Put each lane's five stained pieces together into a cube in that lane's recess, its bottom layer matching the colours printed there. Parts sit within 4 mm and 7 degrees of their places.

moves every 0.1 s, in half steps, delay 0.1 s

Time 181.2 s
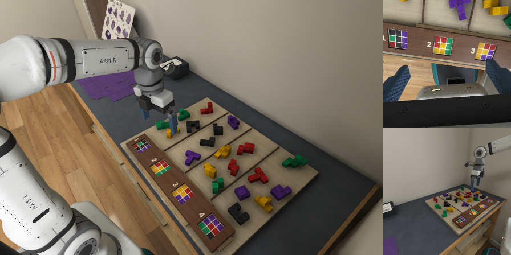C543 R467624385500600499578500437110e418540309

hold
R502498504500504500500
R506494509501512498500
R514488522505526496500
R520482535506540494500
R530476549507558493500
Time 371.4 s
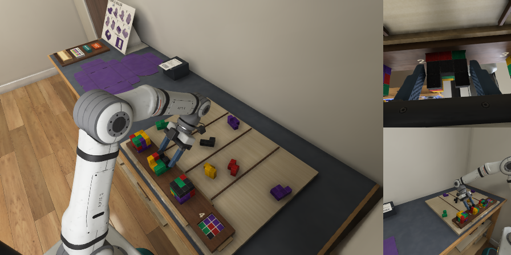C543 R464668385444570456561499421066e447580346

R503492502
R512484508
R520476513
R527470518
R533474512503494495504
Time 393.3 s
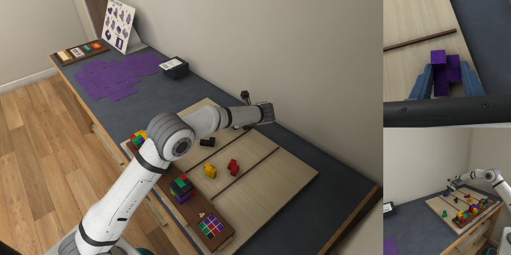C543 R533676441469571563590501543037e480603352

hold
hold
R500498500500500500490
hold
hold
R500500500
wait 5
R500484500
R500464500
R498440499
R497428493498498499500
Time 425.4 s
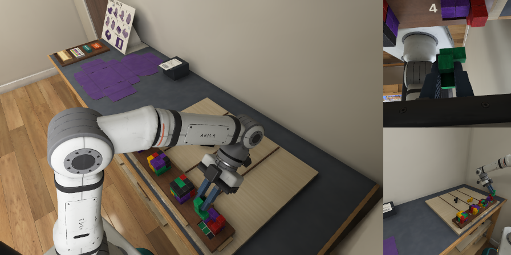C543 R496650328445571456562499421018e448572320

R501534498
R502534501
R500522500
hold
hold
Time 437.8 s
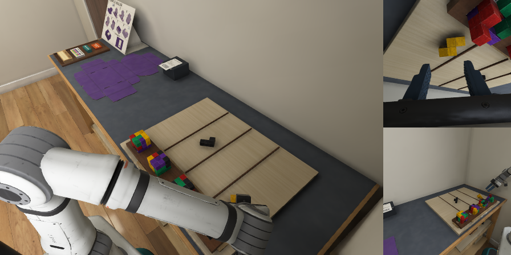C543 R522656331507580560401499512047e435568305

R503546536500496500500
R503546536500496500500
R502542533
R504534527
R502526518
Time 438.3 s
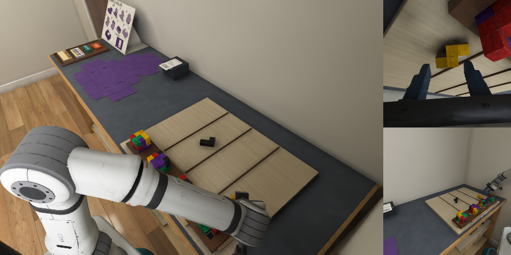C543 R523667340505580560400499509047e441569306

R501518513
R500508507
hold
hold
R500500500500500500482
hold
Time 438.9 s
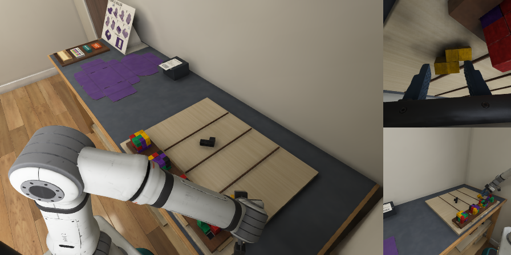C543 R523670342505580560400499509047e443570306

hold
hold
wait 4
R500500500500500500517
hold
hold
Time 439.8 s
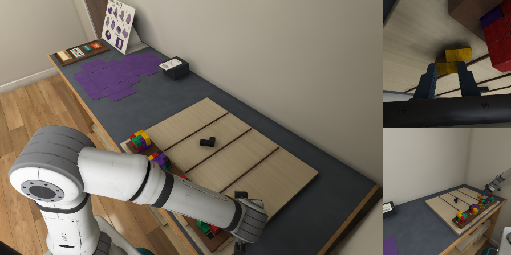C543 R523670342505580560400499509033e443570306

hold
hold
hold
R501492496
R499482487
R496466473
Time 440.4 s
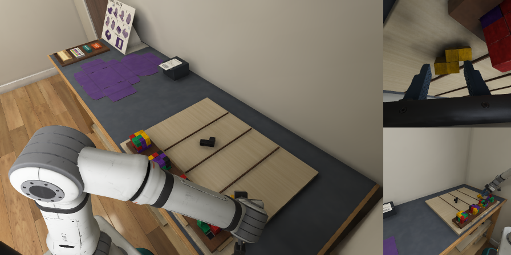C543 R523669341505580560400499510046e442570306

R494450462
R495444458
R495448461
R497462472
R497482486
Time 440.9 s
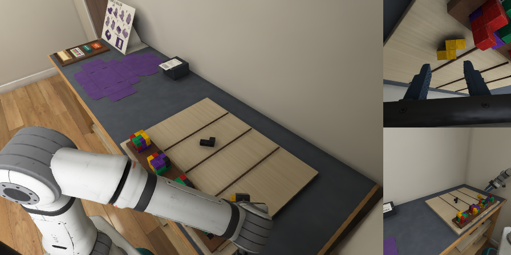C543 R522656332505580560400499510046e435568305

hold
R500500500
hold
R503508507
R504524519500498500500
R506540531500496500500
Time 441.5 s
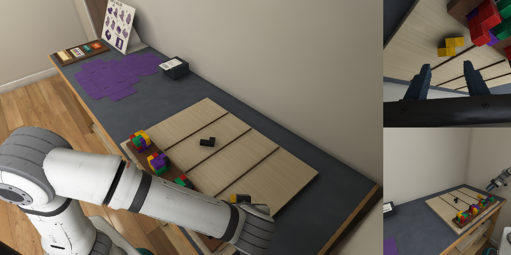C543 R522656332505580560400499509046e436568305

R507546536501496498500
R505544535
R502538530
R502530523
R502522516500500500500
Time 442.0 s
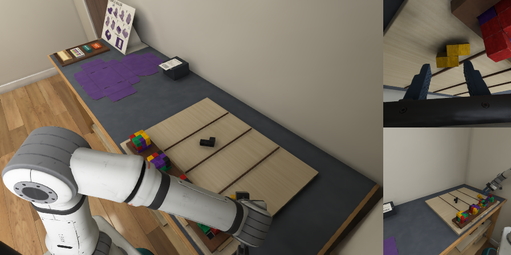C543 R523667340504579561400499507046e443570306

R501514510
hold
hold
R500498500500500500483
hold
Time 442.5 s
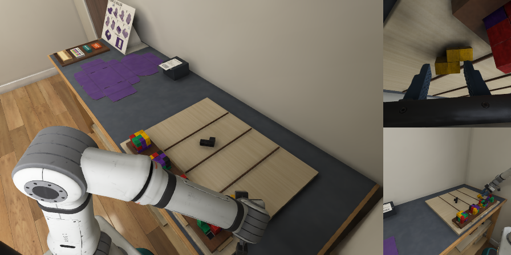C543 R524670342504579561400499507046e444570306

hold
hold
hold
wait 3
R500500500500500500517
hold
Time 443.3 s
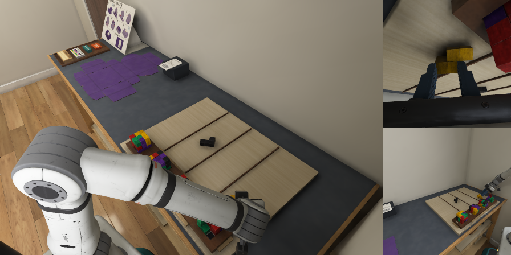C543 R524670342504579561400499507029e444570306

hold
hold
hold
hold
R499494494
R499482487
